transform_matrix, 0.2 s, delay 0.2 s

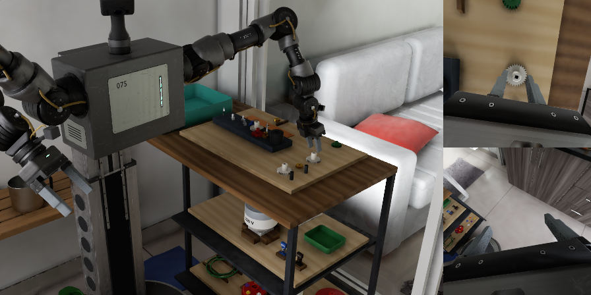R 408 -393 367, 62 34 -71, 60 -78 15, 110. L 305 697 78, 7 32 -95, 97 -23 0, 38. Base. Camera 1281 -852 943, -62 65 -44, 72 69 0
right matrix: 0.505 0.603 0.617 0.408 0.517 -0.784 0.343 -0.393 0.691 0.146 -0.708 0.367; gripper: 0.110
left matrix: 0.215 0.974 0.072 0.305 0.922 -0.227 0.315 0.697 0.323 -0.001 -0.946 0.078; gripper: 0.038
base: 0.000 0.000 0.000

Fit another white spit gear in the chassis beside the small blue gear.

left matrix: 0.215 0.974 0.072 0.305 0.922 -0.226 0.315 0.697 0.323 -0.001 -0.946 0.051
